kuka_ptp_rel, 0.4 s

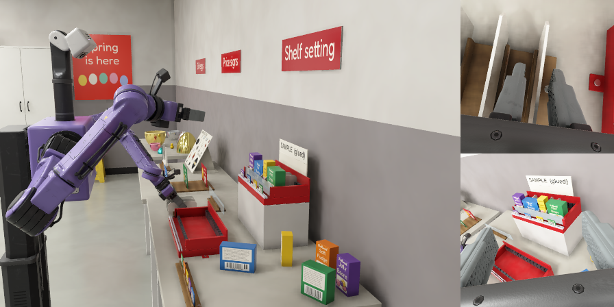R joints 152 113 73 119 107 75 -40, 417 -373 527, 72 67 -17, 67 -74 -10, 94. L joints 117 69 22 122 5 44 85, 488 328 46, 64 0 -77, 0 -100 0, 28. Torso joints 786. Base. Camera 258 -1559 628, 23 96 -18, 97 -23 0

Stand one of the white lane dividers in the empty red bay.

R: PTP_REL {A1 -0.01, A2 -0.08, A3 -0.07, A4 -0.03, A5 0.01, A6 -0.09, A7 0.03}
L: PTP_REL {A1 -0.19, A2 -0.18, A3 0.11, A4 -0.14, A5 0.02, A6 -0.06, A7 0.18}
L: GRIP(0.0)
